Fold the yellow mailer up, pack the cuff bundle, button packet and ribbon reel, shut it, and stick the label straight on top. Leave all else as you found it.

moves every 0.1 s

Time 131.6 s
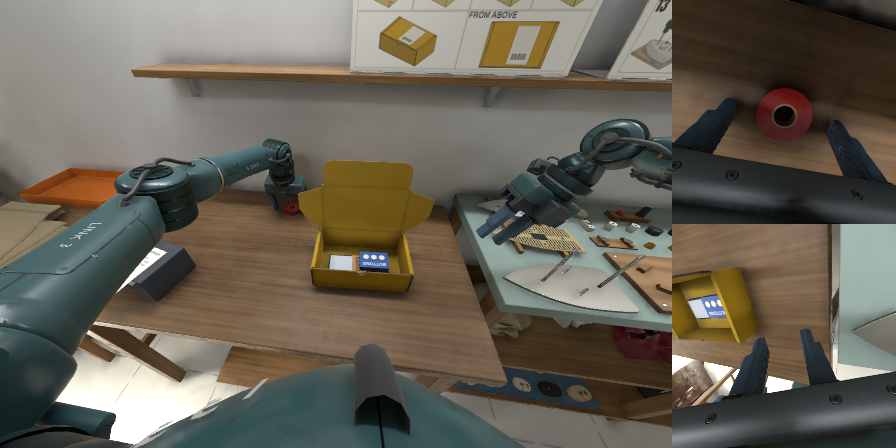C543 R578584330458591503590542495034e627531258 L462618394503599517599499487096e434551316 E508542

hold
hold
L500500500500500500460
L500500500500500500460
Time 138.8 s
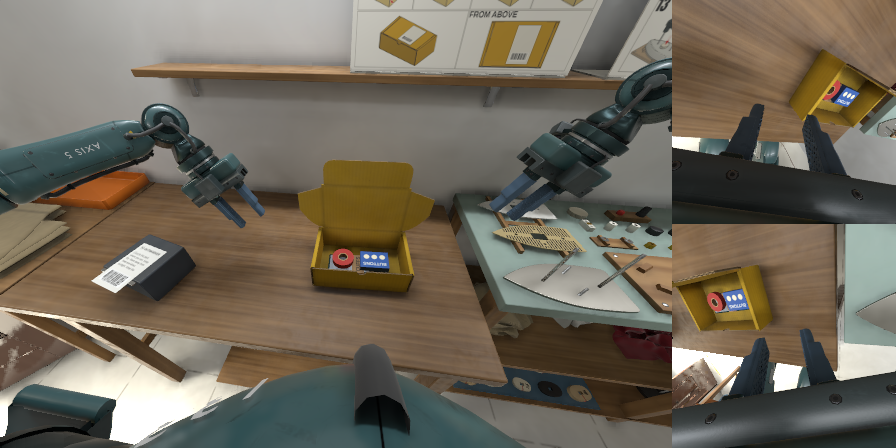C543 R577565331459591505591542492036e626526258 L454582341550586490585453526043e381541286 E508542

R482462510496516497540e487477513 L508493510484482495500
R474473514494522495535e483477517 L507494510485482495500
R469483517494527494500e479477521 L507494511485481495500
R466490518494530494500e476477522 L508494511485481495500
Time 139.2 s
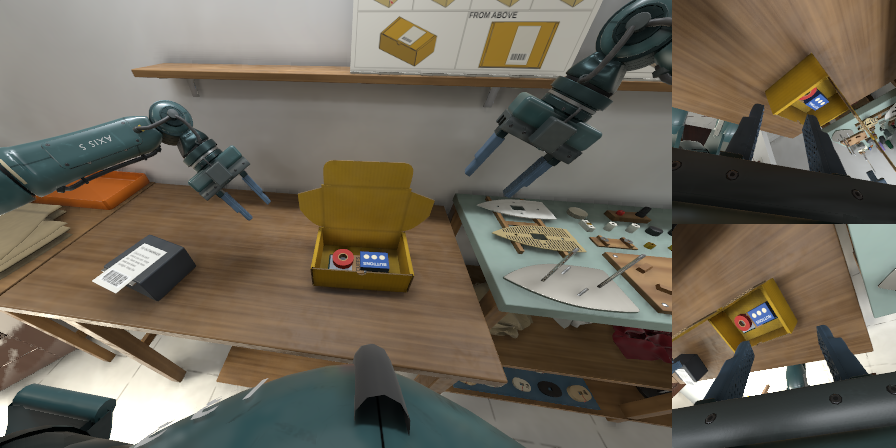C543 R566555337468594509585533458072e619516265 L457579346560579486570457557043e384541289 E508542

R466494518493530494500 L508494511484482495500
R466495517493531494500 L508493511484482494500
R466496517494531494500 L507493511485482494500
R466496517494530494500 L507493511485482495500
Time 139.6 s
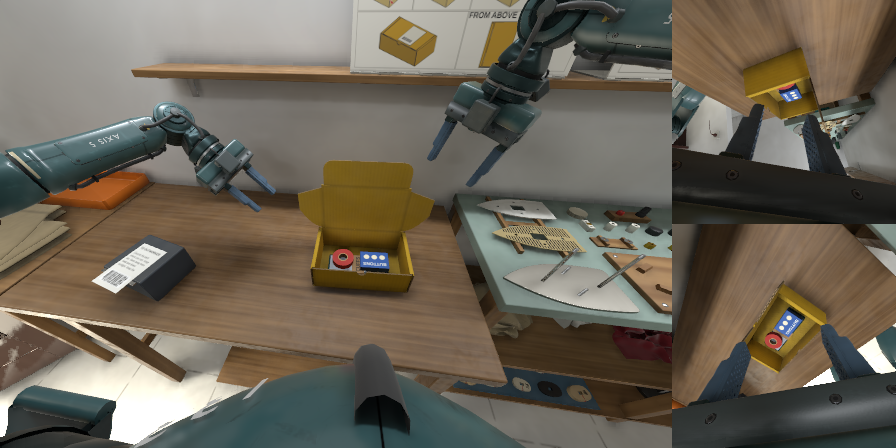C543 R551552344482598511560520423075e605507275 L460576350570570486548469582043e386541292 E508542

R466496517493530494500 L507493512485482495500
R465496517493531494500e449484523 L508494512484482495500
R465495516494531493500 L507494512484482495500
R466495516494530493500 L507493512485481495500
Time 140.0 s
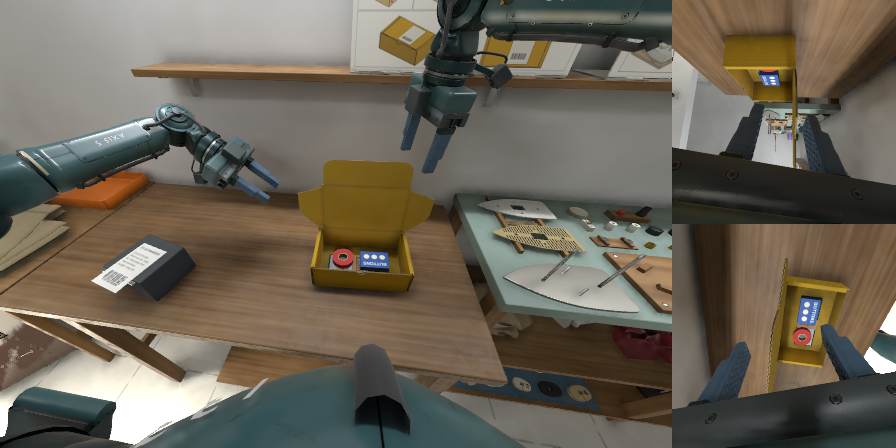C543 R536550351495600506521507402075e584500285 L463573356578562490522487597043e388542293 E508542

R466496516493530494500 L507493513485481495500
R473497512495524495500 L505495510488486495500
R486498506498512497500 L502498505494493497500
hold
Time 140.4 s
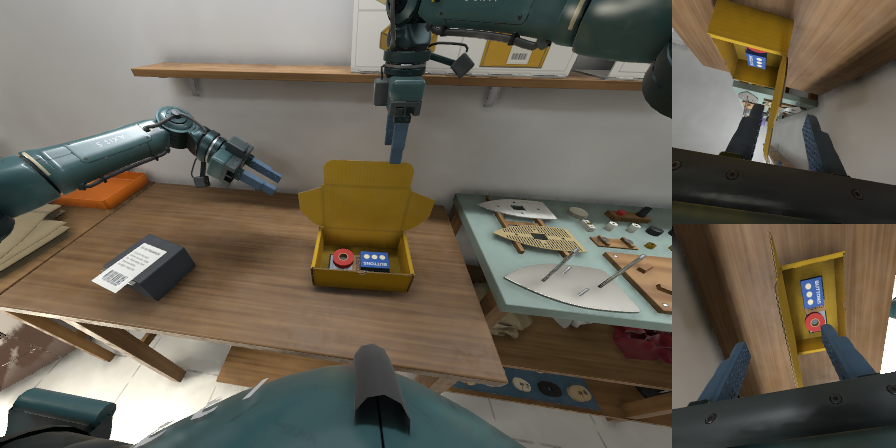C543 R527549355502600500494500400075e565502291 L465572359582557495505500600043e388542294 E508542

hold
hold
R500514500 L503505507
R501527499500500501461 L507510513
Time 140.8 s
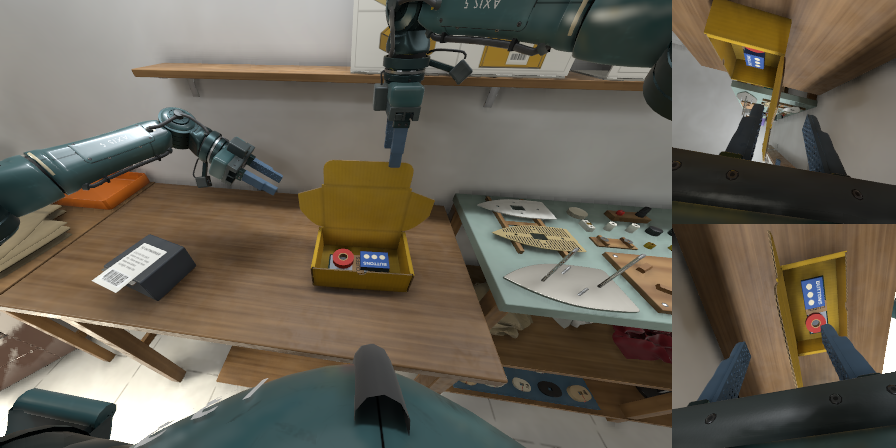C543 R527553355502600500494500400075e566503292 L466573361582557496505500600043e389543294 E508542

R501534500 L509513516e515501515
R500533500 L509513516
R500533499 L514515515
R501532499500500500460 L521518513
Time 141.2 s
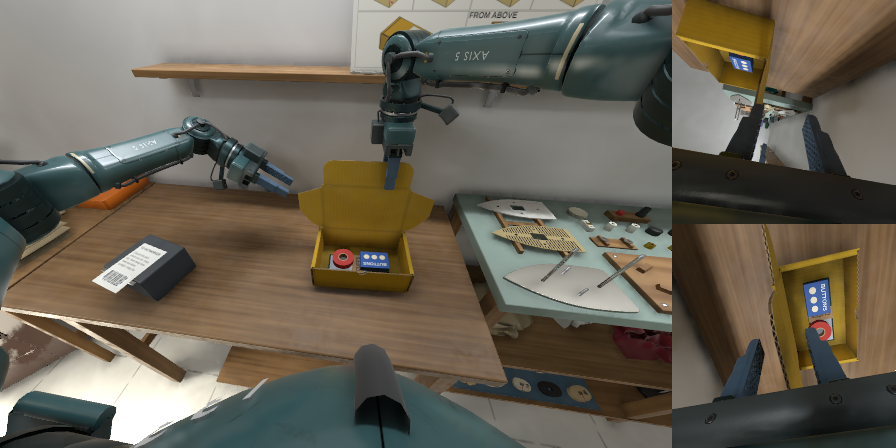C543 R527567355501600500494500400040e570507293 L471579367582557495506500600043e395544300 E508542

R500526500500500500460e502507503 L519513508
R500520500500500500464e500505502 L513508503
R499511499 L509504500
L509504499
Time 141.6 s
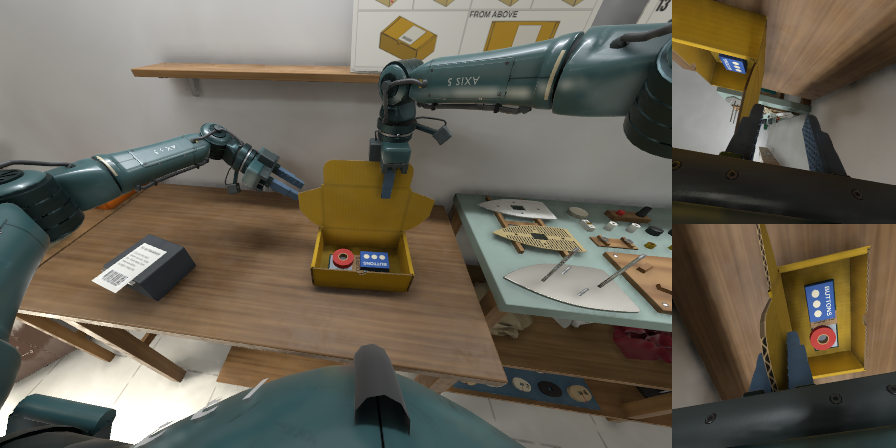C543 R527574355501600500494500400005e570510294 L476582369582557496506500600043e400546303 E508542

L509504499
L509505498
L507504494
L505502488
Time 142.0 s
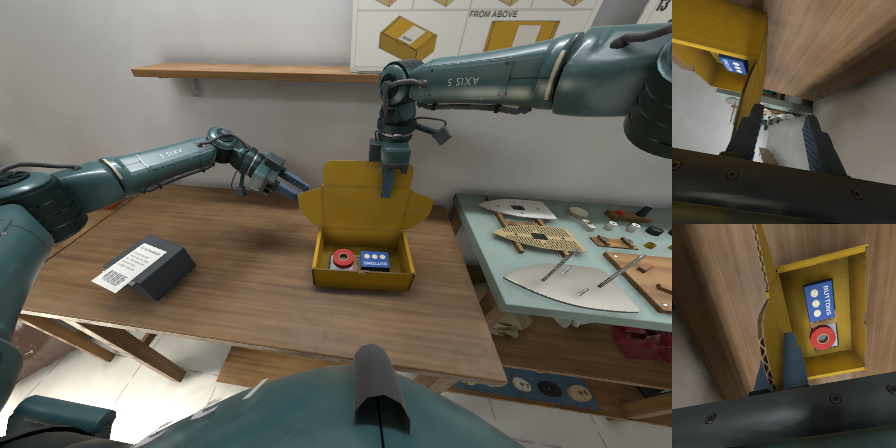C543 R527574355501600500494500400003e570510294 L480584367582557495506500600043e400547304 E508542

L503500484
L503500482
L506500482
L510500482500501500500
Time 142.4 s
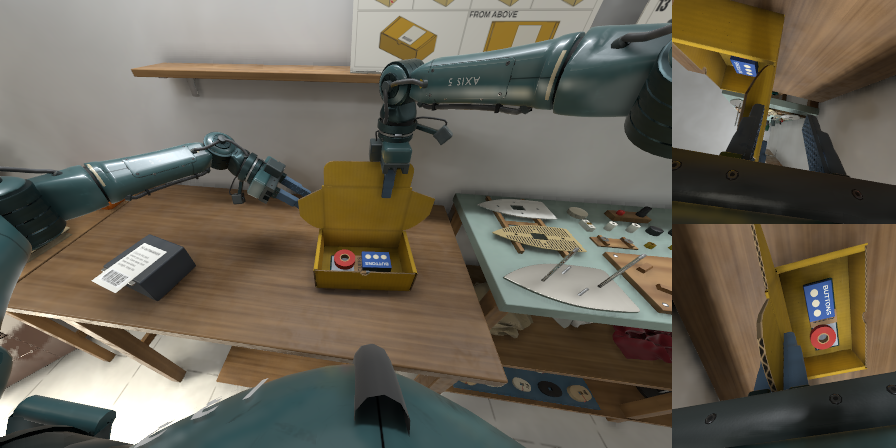C543 R528574355501600500495500400003e570510294 L481584361582557496505500600042e395547300 E508542

L515499485
R499500501 L519499488500500500497
L521499492
L522500496500500500492
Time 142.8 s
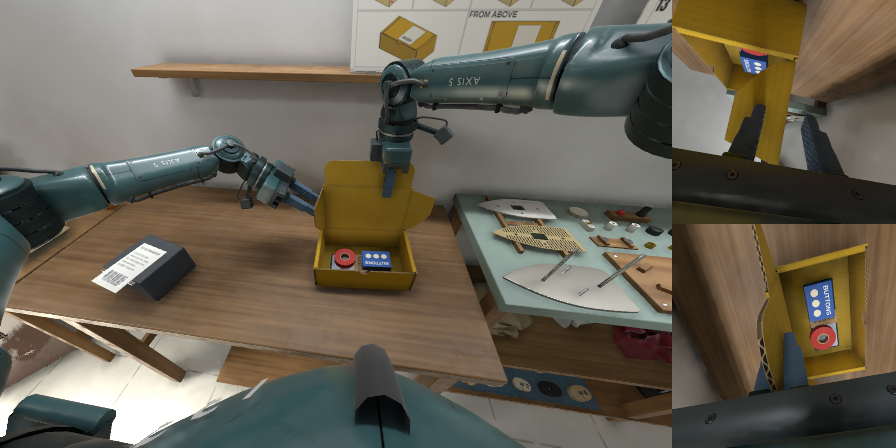C543 R528574355501600500494500400003e570510294 L488584355581558495506500600036e395546300 E508542

L522500498e511498508
L521499498500500499488e510495508
L517499499e508496506
L512500501500500500488e507500505
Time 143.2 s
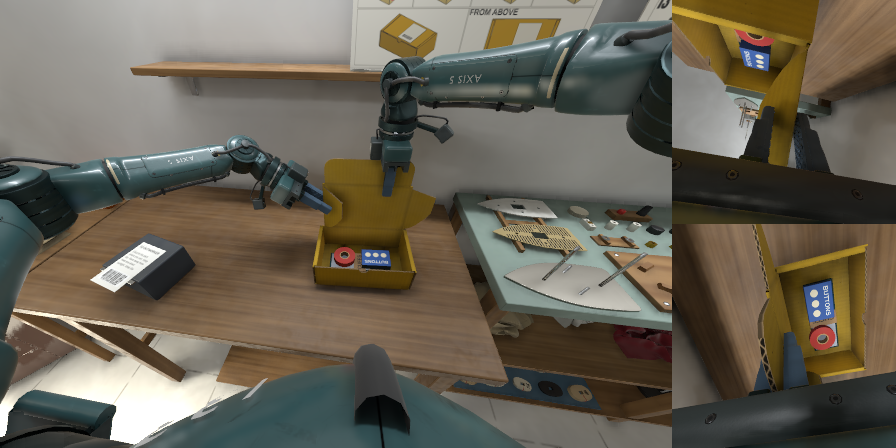C543 R528573355501600500493500400003e570510294 L496584354582557495506500600019e399545303 E508542

L509498503
L506500502500500500497
L504499502
hold
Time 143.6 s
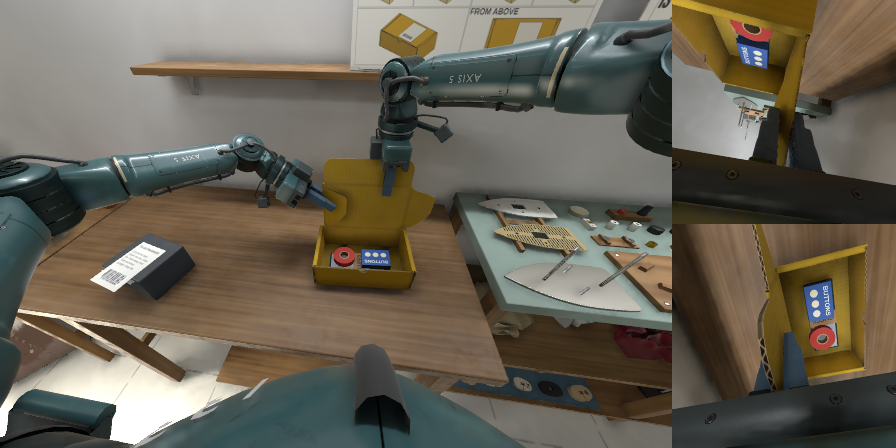C543 R528573355501600500494500400003e570510294 L498583355582558495506500600012e401544304 E508542

hold
L500500501500499499495
hold
L500500501500500500500
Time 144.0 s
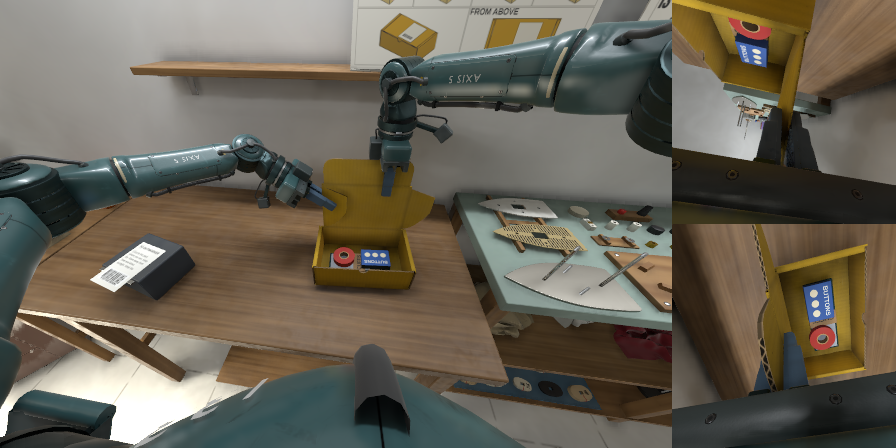C543 R527573355501600500494500400003e570510294 L498583355582557495506500600007e401544304 E508542

hold
L500500501500499500497
L500500500500499500500
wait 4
R499499499
hold
hold
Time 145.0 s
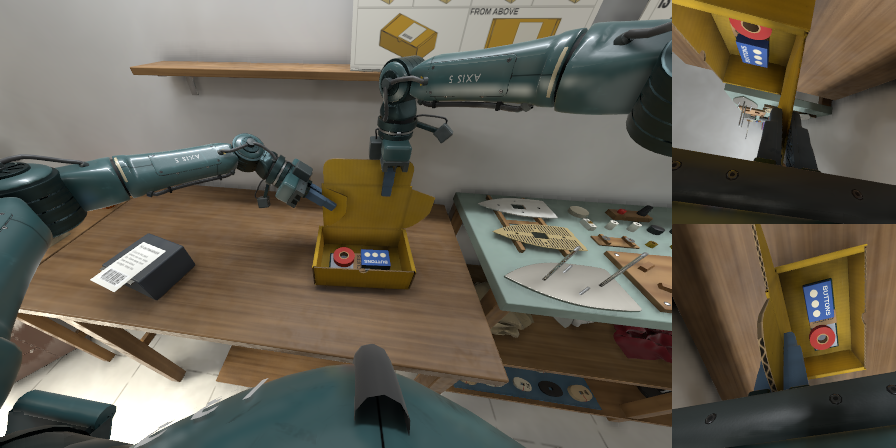C543 R527573355501600500494500400003e570509294 L498583355582557495507500600007e401544304 E508542

hold
R500498499500500500528
R500497499
R500497500 L500500501
R499496500501500500500
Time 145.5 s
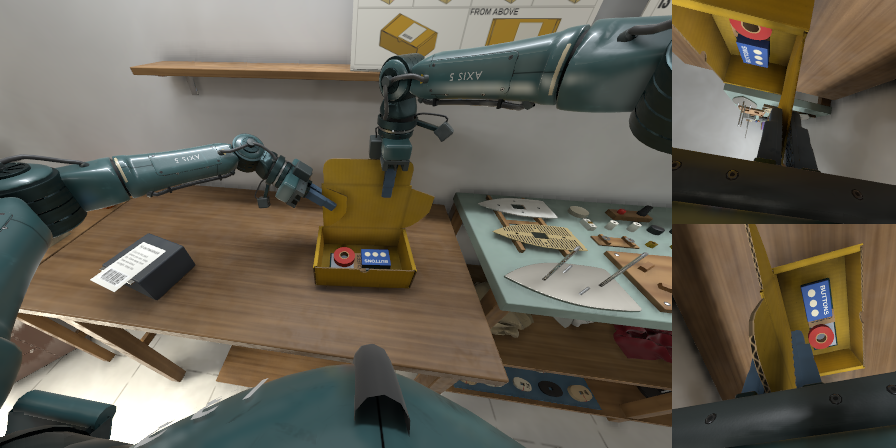C543 R527572355501600500494500400022e570509294 L498583355582557495506500600007e401544304 E508542

R493487500510499500500
R487478500519499499500
R487476500525499499500
R491481502526499499500
